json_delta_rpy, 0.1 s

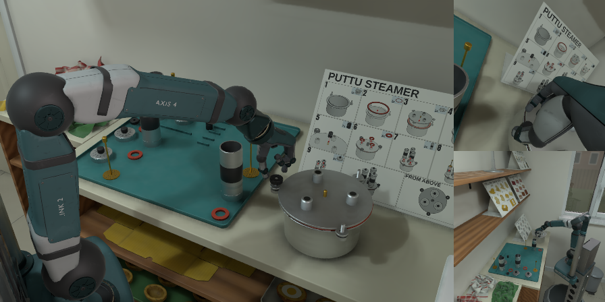R 531 57 139, 0 0 -100, 100 9 0, 20, tips 18 22 124, 16 71 125, 6 43 74. Base. Camera 60 -690 781, 35 75 -56, 90 -43 -2

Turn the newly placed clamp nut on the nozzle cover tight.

{"arm": {"position": {"x": -2.2, "y": -3.0, "z": 0.2}, "rotation": {"roll": 0.0, "pitch": 0.1, "yaw": -0.3}, "grip": 0.17, "thumb": {"thumb_x": -1.1, "thumb_y": -0.5, "thumb_z": 0.0}}}
